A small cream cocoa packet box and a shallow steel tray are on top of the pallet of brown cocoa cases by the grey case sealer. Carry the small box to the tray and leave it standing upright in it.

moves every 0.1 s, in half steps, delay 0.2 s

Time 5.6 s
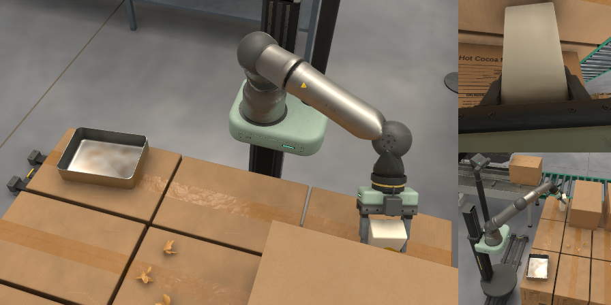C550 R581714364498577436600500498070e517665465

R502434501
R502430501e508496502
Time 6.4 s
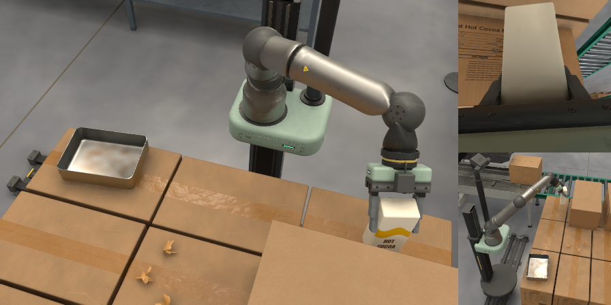C550 R581695364499577436600500498070e520663466

hold
R488496505500502500500
R473494513500504500500
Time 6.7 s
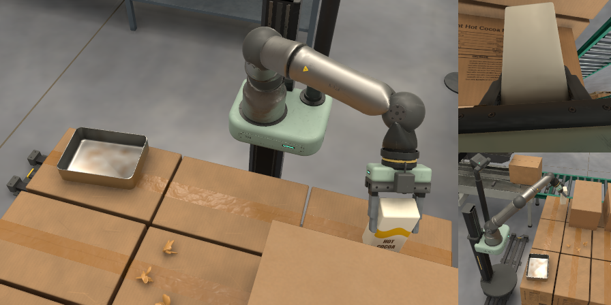C550 R581695364499577436600500498070e520663466

R449488523500506500500
R429486532500506500500
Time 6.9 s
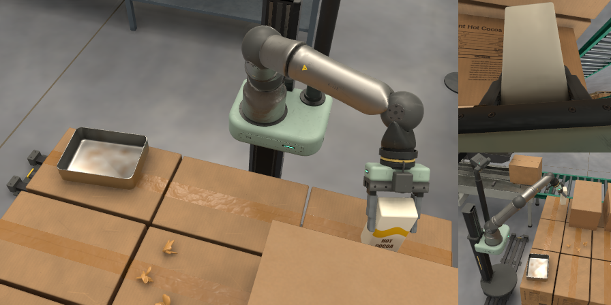C550 R579695364498577436600500497070e519662467

R411486539500510500500e446468559
R405486542500514500500e447468565
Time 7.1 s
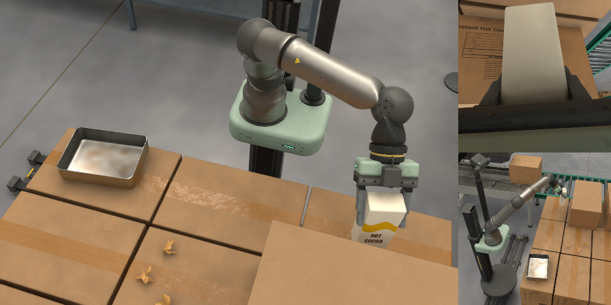C550 R573694367496577436600500495070e516660471

R402488543501516498500e456468570
R401490545500516500500e465470574
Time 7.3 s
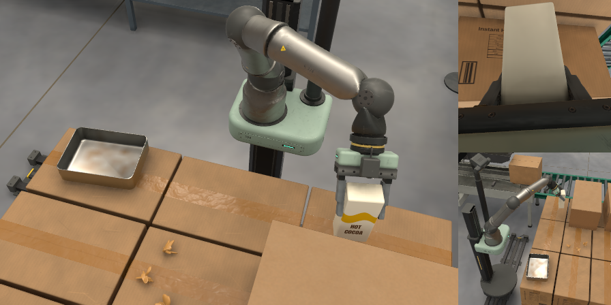C550 R562692372494577436600500490070e510656477

R400494544502516501500e472474574
R400496544502518501500e478476572
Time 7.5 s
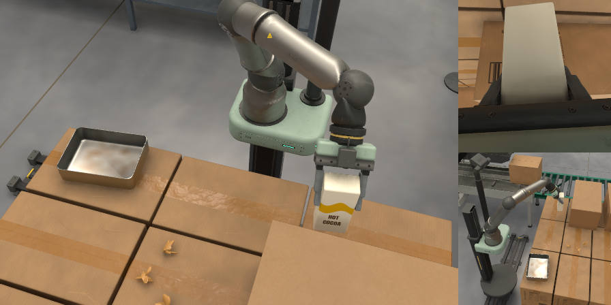C550 R551691377490577437599500484070e505652485

R401496545500518500500e480478571
R401496545500518500500e484482568
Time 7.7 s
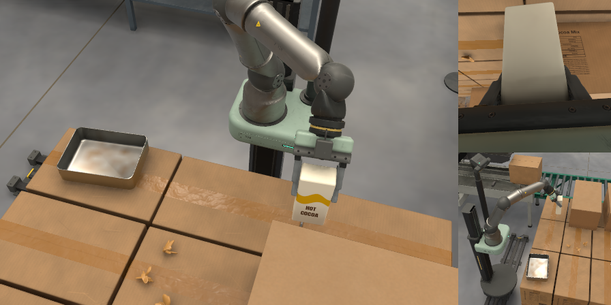C550 R540691382486577438598500478070e502649494

R400498544500518500500e484488564
R400500544502518501500e481492560
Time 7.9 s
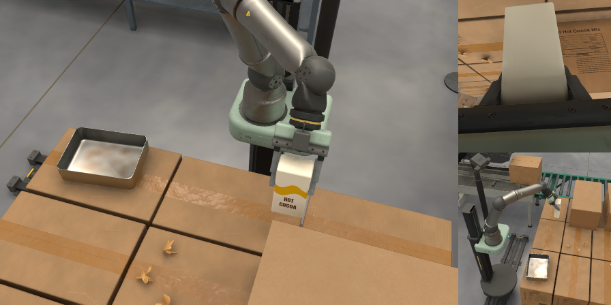C550 R529690387482577438596500471070e500647502

R400498544502518501500e480496555
R400498544500518500500e476500553
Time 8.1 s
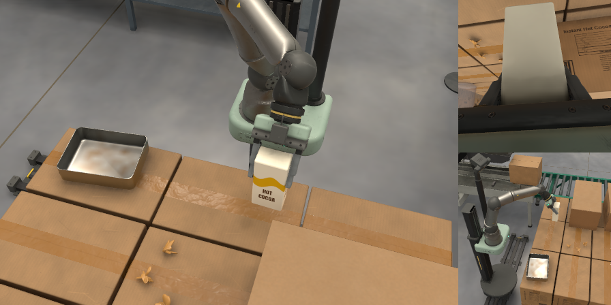C550 R518690392478577440594500465070e498646509

R400500544500518500500e473504551
R399500546500518500500
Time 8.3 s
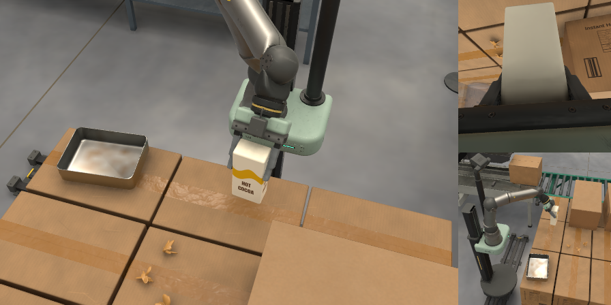C550 R507690397473577442591500459070e496645515

R401500545500518500500
R401500545500518500500
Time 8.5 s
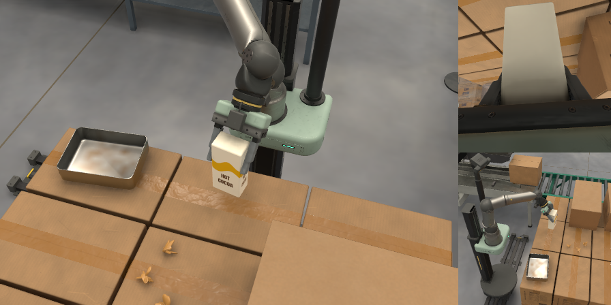C550 R496690402470577444588500453070e493645521

R401498545500518500500
R399498546502518501500e474514536
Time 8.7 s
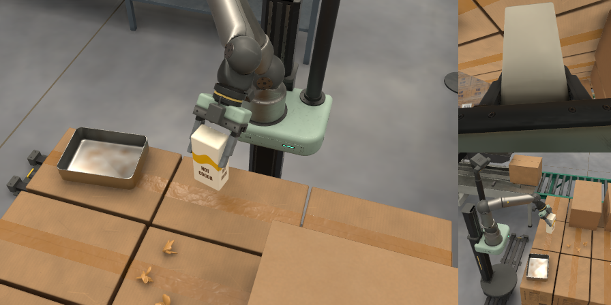C550 R485691407466577446585500447070e490646526

R401500545502518501500
R401500545500518500500
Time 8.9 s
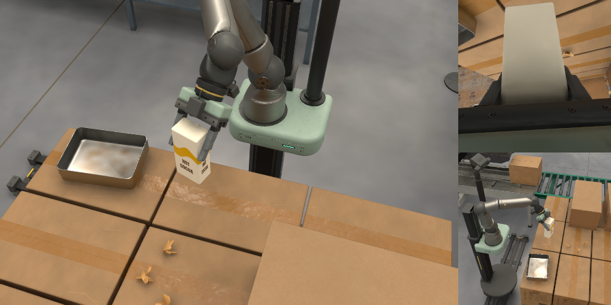C550 R474690412462577448581500441070e488647531

R401500545500518500500
R401504545500516500500
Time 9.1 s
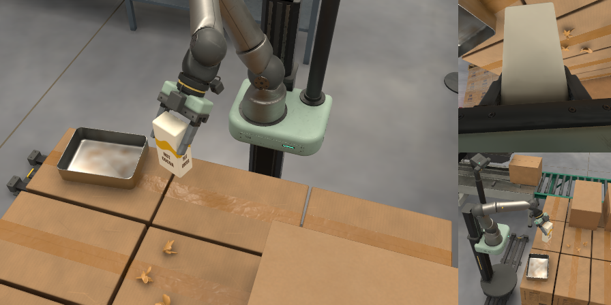C550 R463691417459577451577500436070e485649535

R401506545500516500500e480514525
R403508546500516500500e476516524
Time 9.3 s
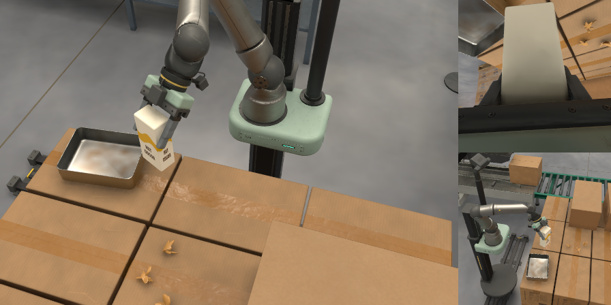C550 R452691422456577454572500431070e483650538

R404510544500512500500e477518522
R407512543500510500500e475520521
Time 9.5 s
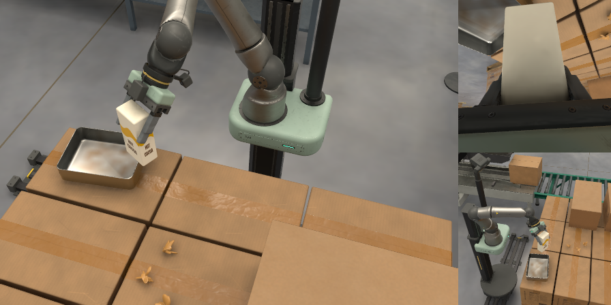C550 R441692427453577457568500427070e481652541

R413512540e475520521
R425514535500504500500e477520517
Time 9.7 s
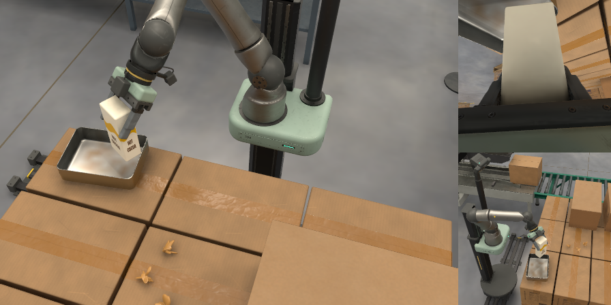C550 R430693432452577459565500424070e478654544

R448510525e483516511
R470504514e489510508
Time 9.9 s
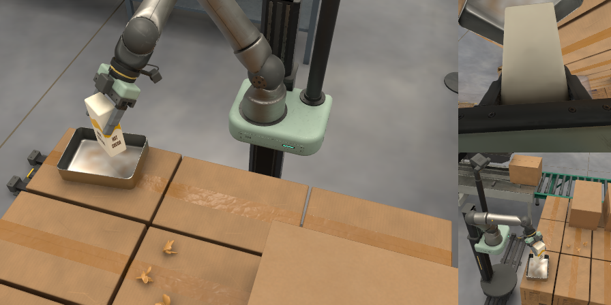C550 R421695436451577460563500423070e475656546

R488502505e495504504
R496500503e499500502
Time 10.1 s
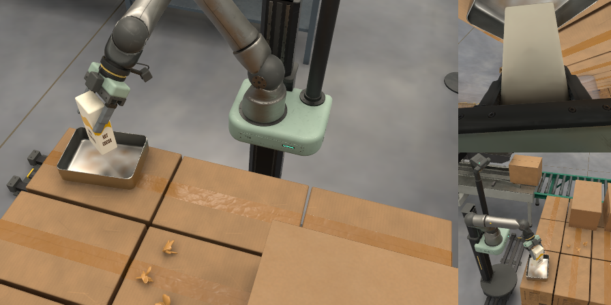C550 R416696438451577460563500422070e473658547

Re500498500
hold
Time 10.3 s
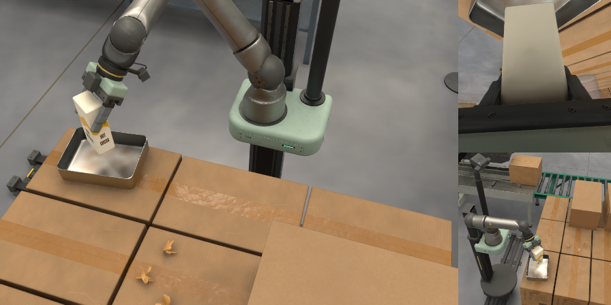C550 R415696439451577460563500422070e472659548

R503500499
R503508499
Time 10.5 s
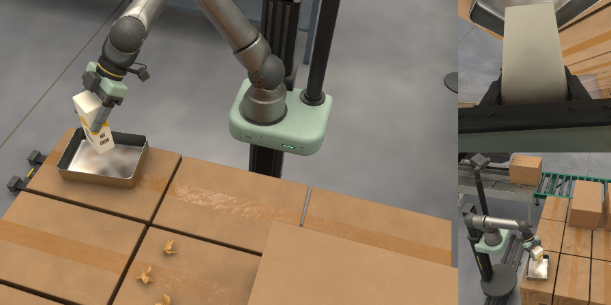C550 R415696439450577460563500422070e472659548

R500518500
R499536502
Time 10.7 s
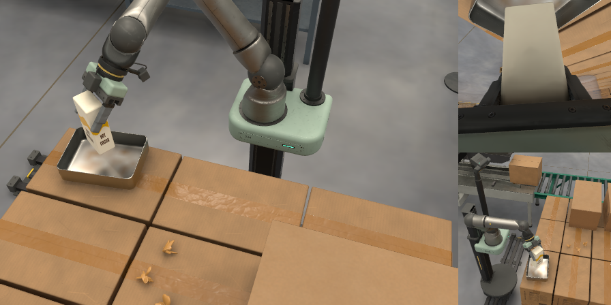C550 R415696439450577460563500422070e472658548

R500548500
R502550501e494508503
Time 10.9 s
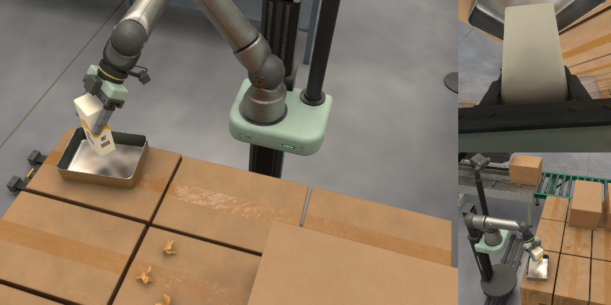C550 R415699439450577460563500422070e472659548

R502546501e492508502
R500536500e493506501
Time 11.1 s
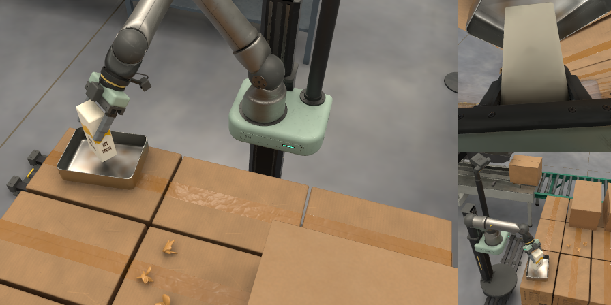C550 R415705439450577460563500422070e472659548

R500528500e496504500
R500518500e498502499
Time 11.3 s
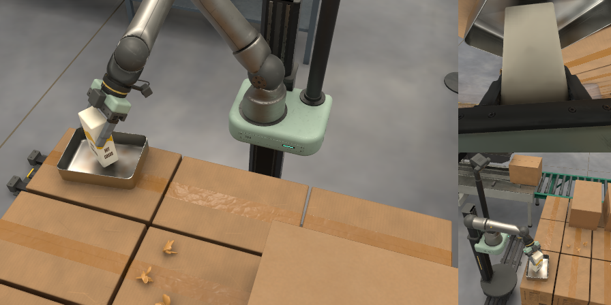C550 R415710439450577460563500422070e471660549

R502510501e498500499
hold
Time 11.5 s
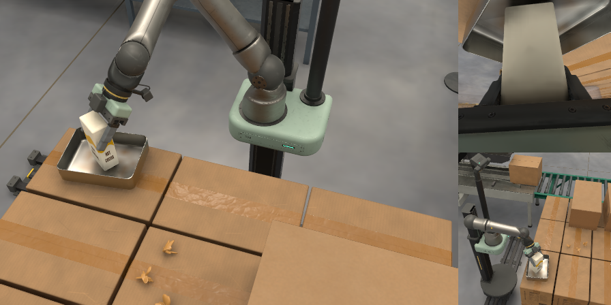C550 R415713439450577460563500422070e470660548

hold
hold
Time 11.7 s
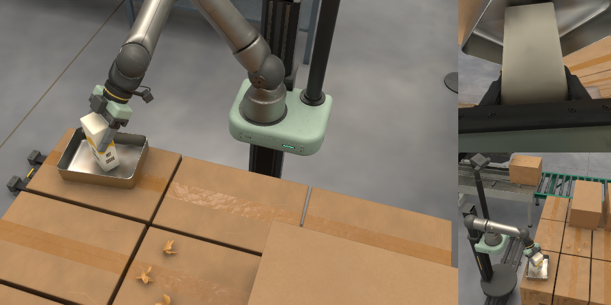C550 R415714439450577460563500422070e470660548

R500502500500500500530
hold
hold
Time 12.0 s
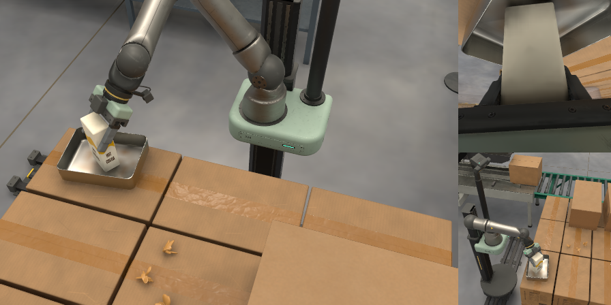C550 R415714439450577460563500422070e470660548

hold
R503494504500500500510
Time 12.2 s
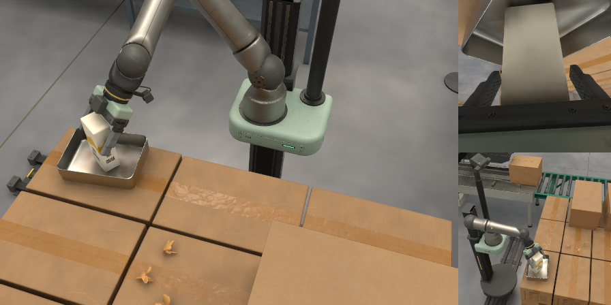C550 R415714439450577460563500422100e470660548

R507486508
R521470516
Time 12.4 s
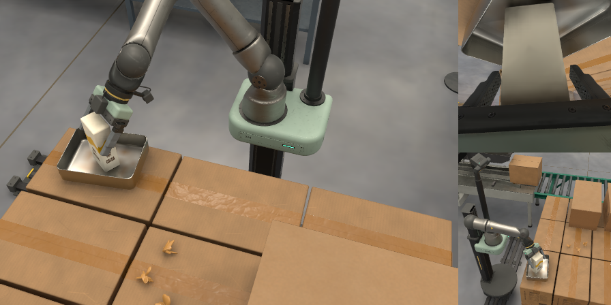C550 R415714439450577460563500422100e470660548

R534450525
R545432535e537486538
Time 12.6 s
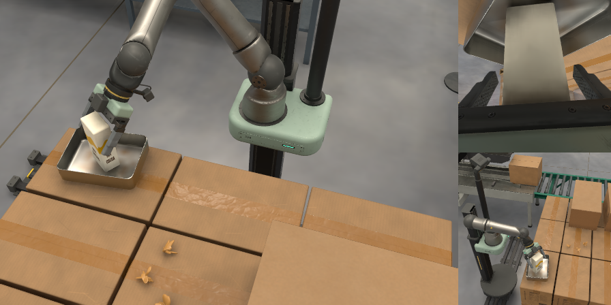C550 R415713440450577460563500422110e471660549

R549424540e537490542
R547424539e536492539
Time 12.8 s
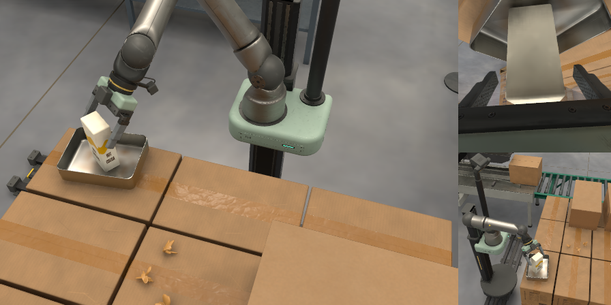C550 R419707442450577460563500422110e475658552

R546428538e530494534
R536442530e520496526
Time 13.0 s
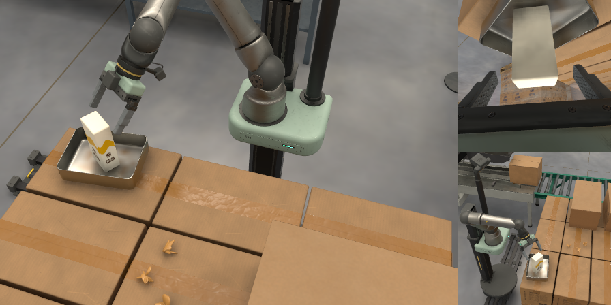C550 R425699447450577460563500422110e479657557

R524462519e512498516
R513480509e508500506
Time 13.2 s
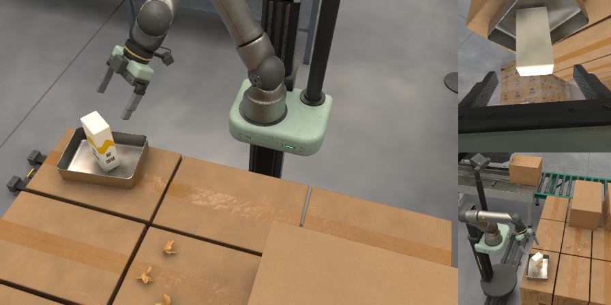C550 R430691451450577460563500422110e483656561

Re502500501
hold
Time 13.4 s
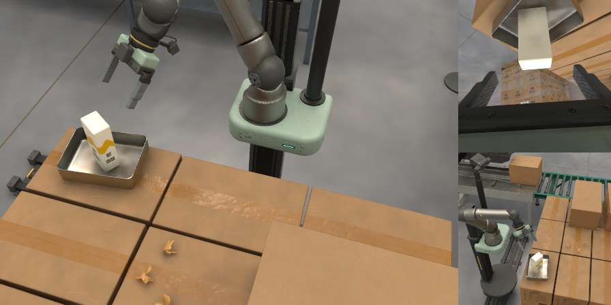C550 R433686453450577460563500422110e484656563

hold
hold
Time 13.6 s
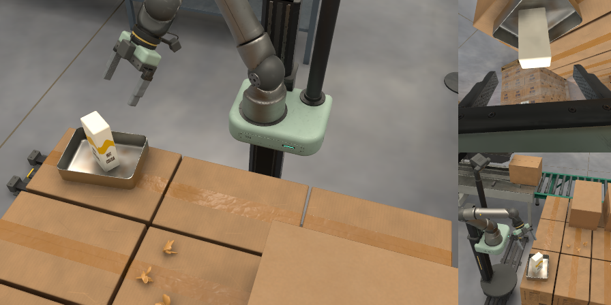C550 R433685454450577460563500422110e485656563

hold
hold
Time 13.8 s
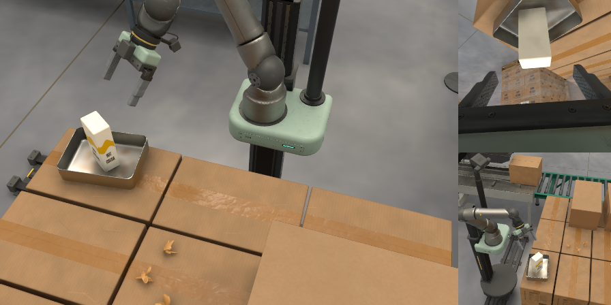C550 R433685454450577460563500422110e485656563

hold
hold
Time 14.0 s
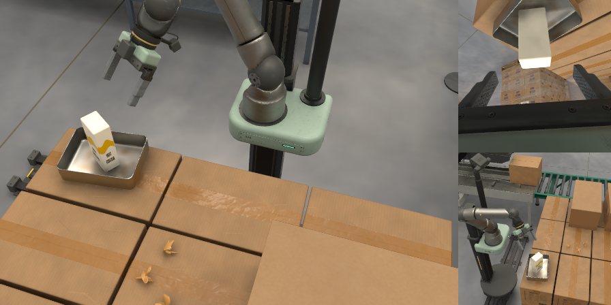C550 R433685454450577460563500422110e485656563

hold
hold
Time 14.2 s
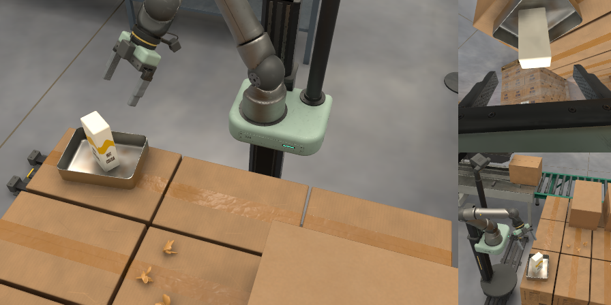C550 R433685454450577460563500422110e484656563

hold
hold
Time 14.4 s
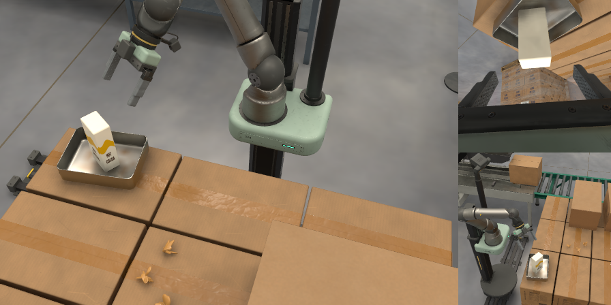C550 R433685454450577460563500422110e484656563

done
